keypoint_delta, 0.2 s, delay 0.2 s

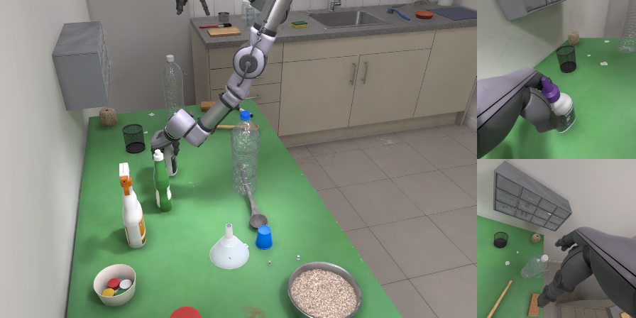R -182 381 1652, 0 100 0, -98 0 20, 96, tips 15 -12 123, 26 105 124, 5 106 125, -16 106 122, -40 102 103. L -260 790 1255, 12 94 32, 94 0 -34, 37, tips 13 -22 124, 23 -76 125, 5 -72 125, -13 -68 122, -36 -83 111. Base. Camera 891, 0 55 84, 100 0 0

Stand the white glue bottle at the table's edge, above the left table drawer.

R500500500499500500499500500 L500470500485499505513499495t505475493i499516497m500511497r500501500l499496499 B500500500
